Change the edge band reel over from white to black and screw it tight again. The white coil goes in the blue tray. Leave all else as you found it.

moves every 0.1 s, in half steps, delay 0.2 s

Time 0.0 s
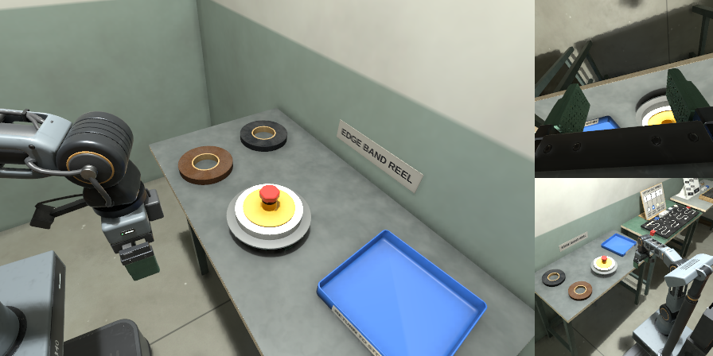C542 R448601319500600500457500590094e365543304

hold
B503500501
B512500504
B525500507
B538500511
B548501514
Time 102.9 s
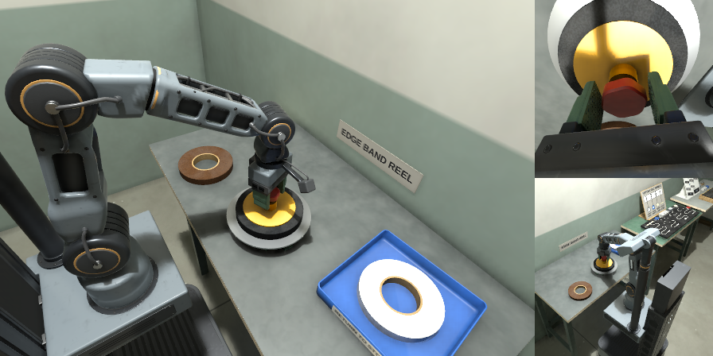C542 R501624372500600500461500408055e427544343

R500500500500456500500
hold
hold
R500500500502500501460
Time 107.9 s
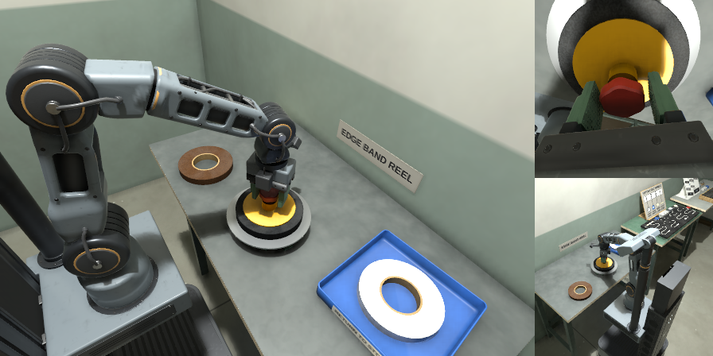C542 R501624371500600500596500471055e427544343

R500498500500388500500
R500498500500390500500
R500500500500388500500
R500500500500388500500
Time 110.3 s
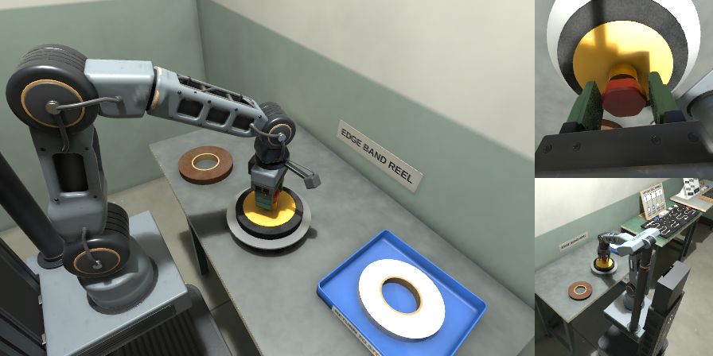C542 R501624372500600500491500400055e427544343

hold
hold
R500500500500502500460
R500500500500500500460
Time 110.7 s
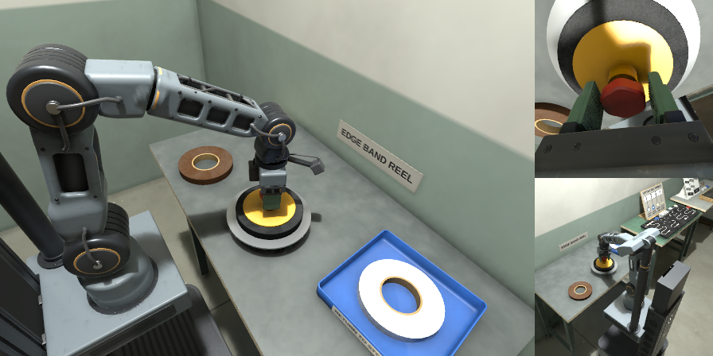C542 R501624372500600500511500401055e427544343

R500500500500500500460
hold
R500500500500500500460
R501500498500500500490
R501500498500526500490
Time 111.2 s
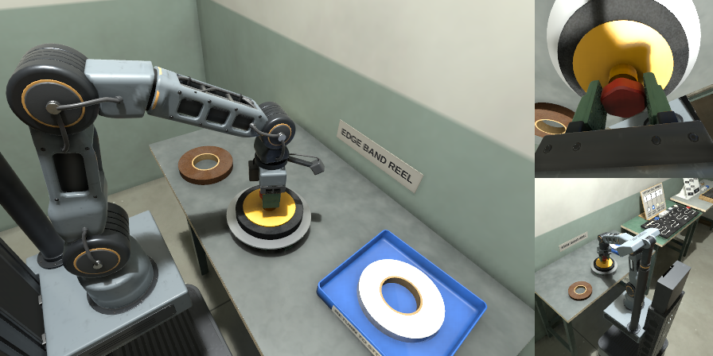C542 R501624372500600500511500401045e427544343

R501500498500570500490
R500500500500602500500
R500500500500614500500
R500500500500614500500
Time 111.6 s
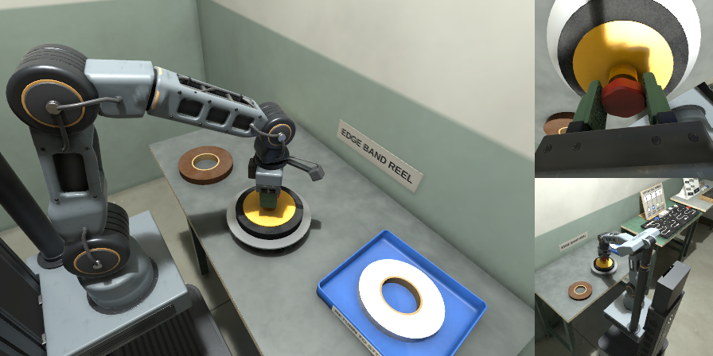C542 R501624372500600500460500408045e427544343

R500500500500614500500
R500500500500614500500
R500500500498616499500
R500500500498614499500
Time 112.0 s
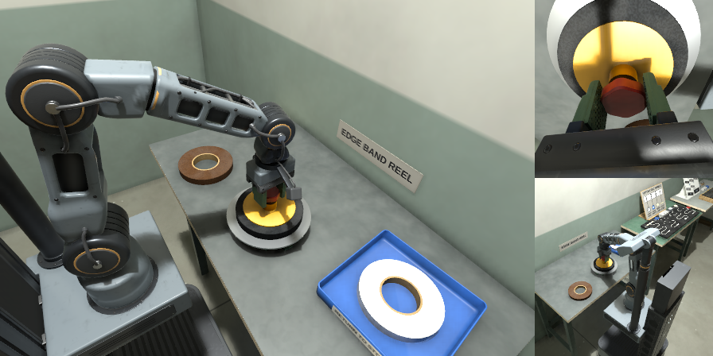C542 R501624372500600500409500458045e427544343

R500500500500616500500
R501500498500616500500
R501500498500614500500
R501500498500614500500
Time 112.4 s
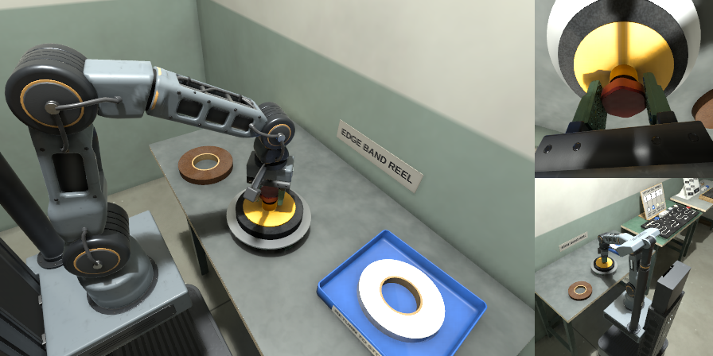C542 R501624372500600500408500539045e427544343

R501500498500616500500
R501500498500616500500
R501500498499614502500
R501500498499616502500
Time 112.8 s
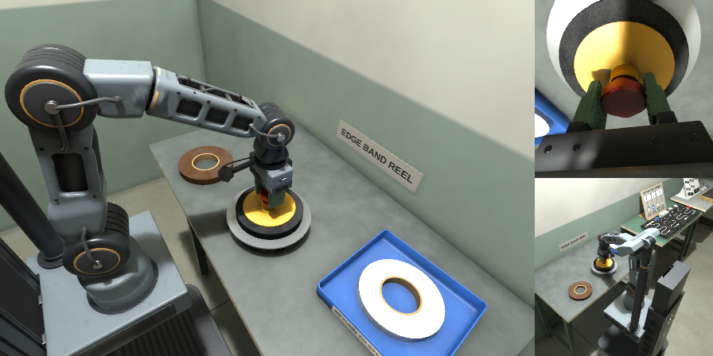C542 R500624372500600500465500594045e427544343

R501500498500614500500
R501500498500616500500
R501500498500614500500
R501500498500614500500
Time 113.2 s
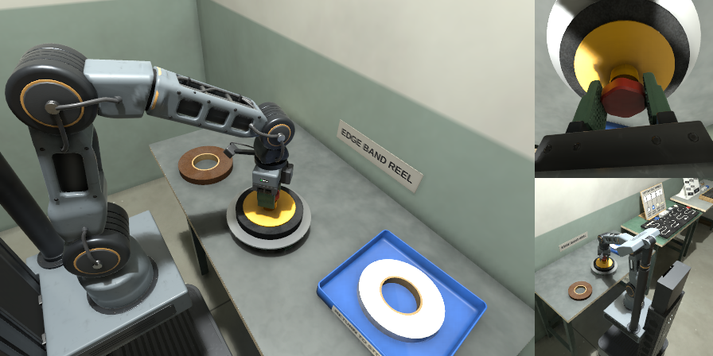C542 R500624372500600500555500584045e427544343

R501500498500616500500
R501500498500616500500
R501500498499614502500
R501500498499606502500
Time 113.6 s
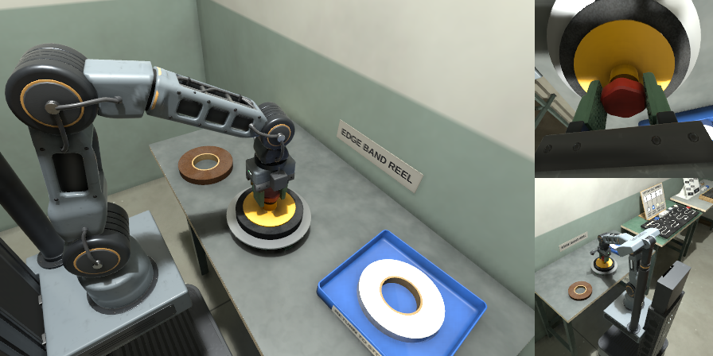C542 R501624372500600500596500527045e427544343

R501500498499592502500
R501500498500580500500
R501500498500576500500
R502500501500560500500
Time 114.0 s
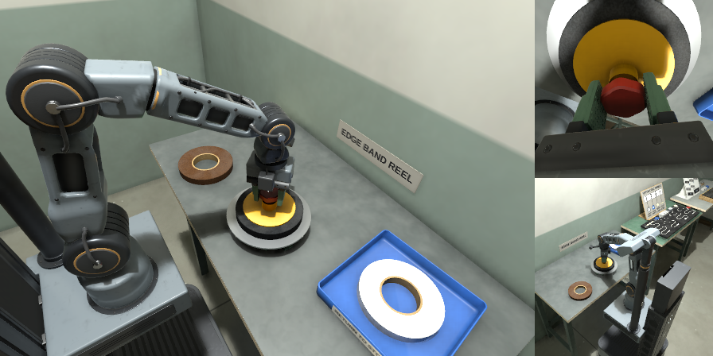C542 R501624371500600500593500464046e427544343

R502500501500532500490
R502500501500512500490
R503500499500506500490
hold
